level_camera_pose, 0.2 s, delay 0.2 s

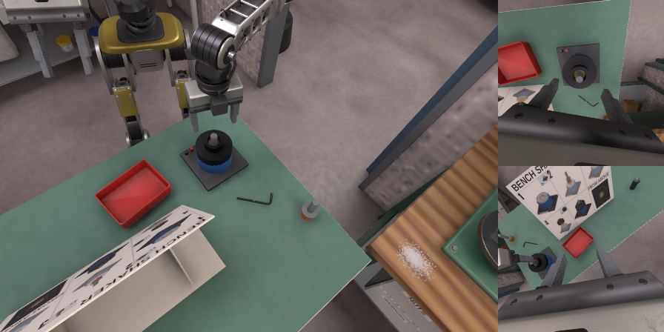R -287 406 407, 11 82 -56, -98 0 -21, 56. L -31 559 424, 0 100 0, 94 0 34, 80. Camera 741, 8 87 48, 100 -9 0
R428601352511582444402500479056 L492640356500600500594500534080

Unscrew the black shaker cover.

L491647355500600500599500489080
